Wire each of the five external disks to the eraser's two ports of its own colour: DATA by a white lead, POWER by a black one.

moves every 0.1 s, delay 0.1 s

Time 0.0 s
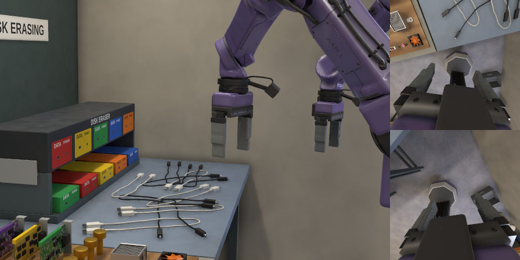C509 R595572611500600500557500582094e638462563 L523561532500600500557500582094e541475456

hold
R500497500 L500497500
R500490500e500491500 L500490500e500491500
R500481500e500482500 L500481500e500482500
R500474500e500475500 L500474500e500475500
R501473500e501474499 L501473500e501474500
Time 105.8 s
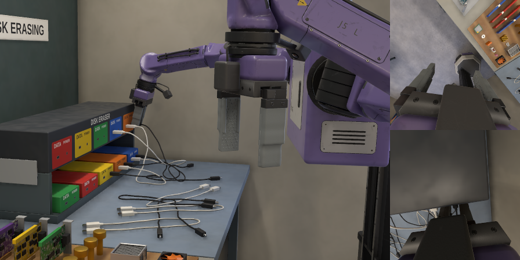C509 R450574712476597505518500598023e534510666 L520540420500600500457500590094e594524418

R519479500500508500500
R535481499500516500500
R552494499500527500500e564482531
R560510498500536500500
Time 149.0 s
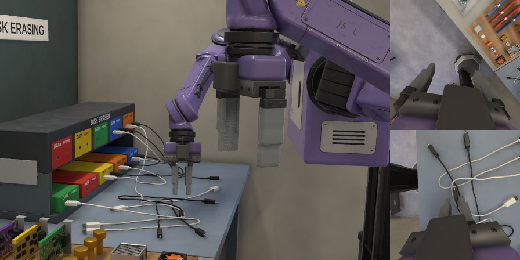C509 R495598576502596473400500493023e526502656 L520540421500600500458500591094e594524418

R501526496509500501500
R500526497
R500522499504500500500e489510487
R500514500
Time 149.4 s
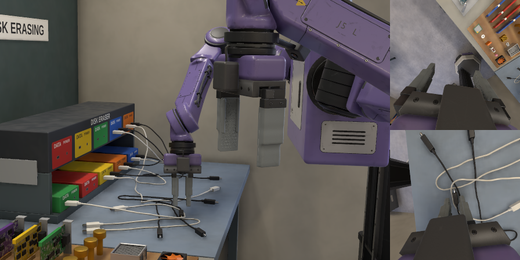C509 R495606575502598482400500492023e520502648 L520540421500600500458500591094e594524418

R501507501
hold
R500500500500500501477
hold
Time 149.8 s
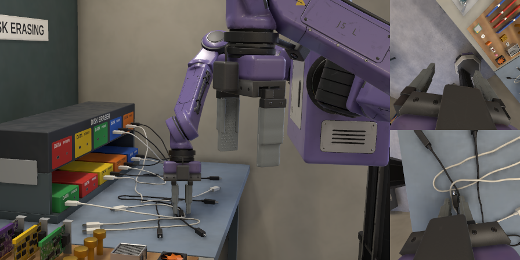C509 R495610576502599483400500492023e519505647 L520540421500600500458500591094e594524418

hold
hold
hold
hold
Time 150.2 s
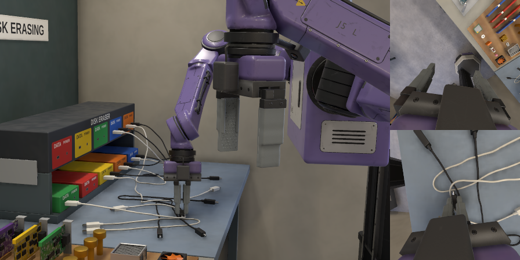C509 R495610575501599483400500492011e519504647 L520540421500600500458500591094e594524418

hold
R501493501500499500500
R503487502500497500500
R510486506500490500500
R518491510500483499500
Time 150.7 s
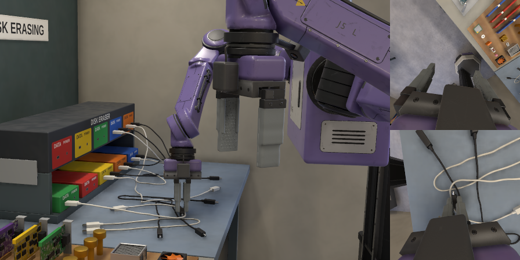C509 R495608576501599483400499491011e519503648 L520540421500600500458500591094e594524418

R523496514500477499500e512503519
R524500515500476499500
R519507512500482499500
R512513507500489500500
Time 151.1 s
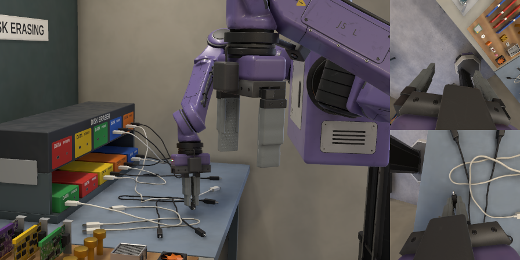C509 R503606580506598484406500467011e523503653 L520540421500600500458500591094e594524418

R505513503
R501509501500498500511
hold
hold
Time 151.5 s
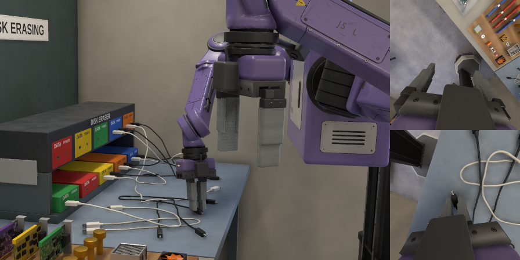C509 R506609581507598484410500457022e523505654 L520540421500600500458500591094e594524418

hold
R500500500499501500500
R500501501495501497500
R499502502491500495500
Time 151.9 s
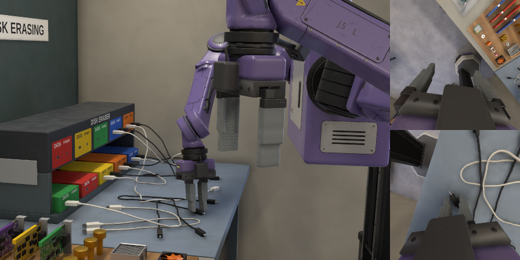C509 R506610581508598484410500457022e523506654 L520540421500600500458500591094e594524418

R499502502491500496500
hold
hold
hold
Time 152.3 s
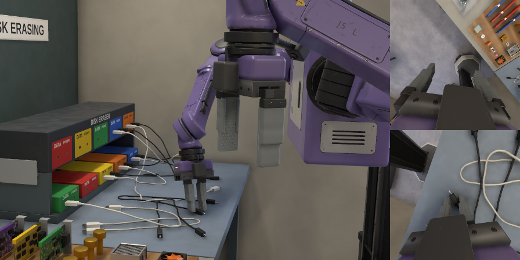C509 R505610582512596475409500458022e527509659 L520539421500600500458500591094e594524418

hold
hold
hold
R500499501500499500478
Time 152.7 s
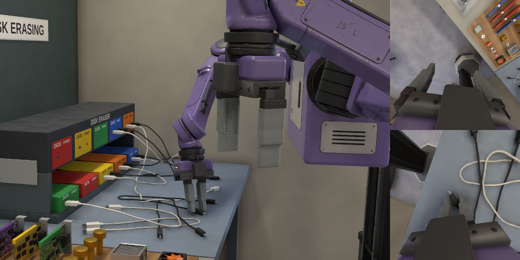C509 R505610582512596475409500458022e527509659 L520540420500600500458500591094e594524418

R500499500501499500500
hold
hold
hold
